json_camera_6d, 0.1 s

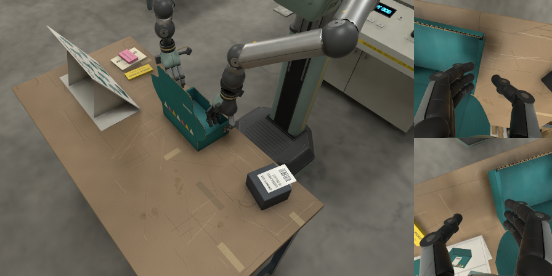R -144 -245 1375, 5 70 72, 44 63 -64, 79, tips 0 -49 145, 23 48 147, 0 48 147, -23 48 147. L 49 -50 1231, -16 64 75, 69 62 -38, 32, tips 0 25 145, 23 -24 146, 0 -24 146, -23 -24 147. Base. Camera 1053, 1 -61 -79
{"right": {"position": [-0.144, -0.245, 1.375], "rotation": [0.896, -0.350, 0.272, 0.440, 0.626, -0.644], "gripper": 0.079, "thumb": [0.000, -0.049, 0.145], "index": [0.023, 0.048, 0.147], "middle": [0.000, 0.048, 0.147], "ring": [-0.023, 0.048, 0.147]}, "left": {"position": [0.049, -0.050, 1.231], "rotation": [0.705, -0.460, 0.540, 0.691, 0.616, -0.378], "gripper": 0.032, "thumb": [0.000, 0.025, 0.145], "index": [0.023, -0.024, 0.146], "middle": [0.000, -0.024, 0.146], "ring": [-0.023, -0.024, 0.147]}, "base": [0.000, 0.000, 0.000]}

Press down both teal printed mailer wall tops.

{"right": {"position": [-0.143, -0.235, 1.375], "rotation": [0.901, -0.343, 0.266, 0.431, 0.630, -0.646], "gripper": 0.080, "thumb": [0.000, -0.049, 0.145], "index": [0.023, 0.048, 0.147], "middle": [0.000, 0.047, 0.147], "ring": [-0.023, 0.048, 0.146]}, "left": {"position": [0.042, -0.043, 1.221], "rotation": [0.659, -0.577, 0.482, 0.743, 0.599, -0.298], "gripper": 0.032, "thumb": [0.000, 0.025, 0.145], "index": [0.023, -0.025, 0.146], "middle": [0.000, -0.024, 0.146], "ring": [-0.023, -0.024, 0.147]}, "base": [0.000, 0.000, 0.000]}
